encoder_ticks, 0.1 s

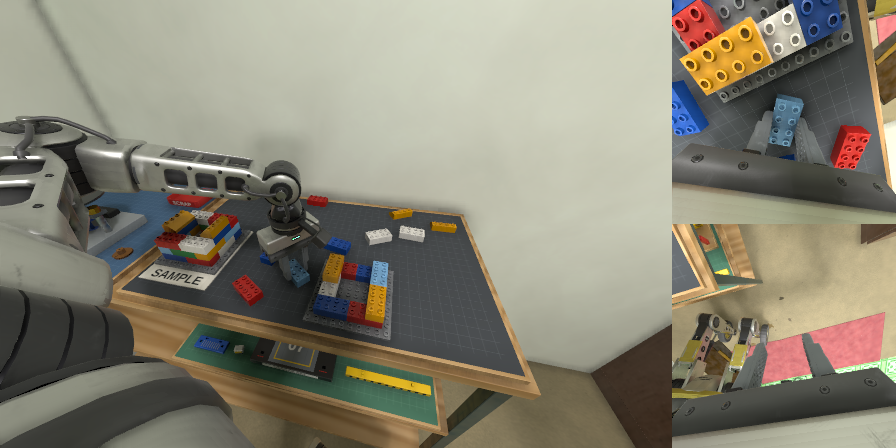R joints 144 72 -127 119 -70 97 24, 343 -320 184, 0 0 -100, 33 -94 0, 48. L joints 114 74 -124 124 -90 78 -60, 349 308 32, 0 0 -100, -95 31 0, 30. Torso joints 318. Base. Camera 113 48 406, 67 44 -59, 55 -84 0
3690,2870,608,3403,1257,3150,2316,48,3348,2888,639,3455,1020,2932,1364,30,318,0,0,2048

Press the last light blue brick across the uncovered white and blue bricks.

3690,2870,608,3403,1257,3150,2316,48,3357,2889,648,3458,1031,2946,1357,0,318,0,0,2048
